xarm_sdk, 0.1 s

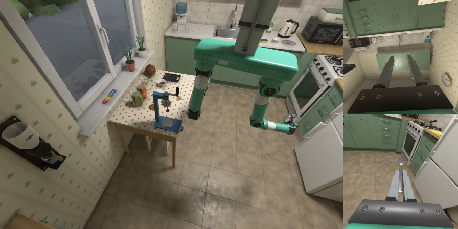R 265 -532 181, 89 -21 -40, -18 -98 12, 8. L 318 228 320, 99 8 -10, -8 100 0, 38. Base. Camera -904 7 1174, 60 29 -75, 43 -90 0
right.set_servo_cartesian([264.7, -531.9, 180.6, 163.6, -65.3, 4.4])
right.set_gripper_position(82)
left.set_servo_cartesian([318.5, 227.9, 319.9, -179.4, 84.2, -174.6])
left.set_gripper_position(401)
base.move(0.0, 0.0, 0.0)

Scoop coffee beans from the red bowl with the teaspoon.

right.set_servo_cartesian([204.3, -561.4, 174.3, 176.5, -65.7, -22.0])
right.set_gripper_position(5)
left.set_servo_cartesian([318.6, 228.0, 320.0, -179.5, 84.2, -174.7])
base.move(0.0, 0.1, 0.0)
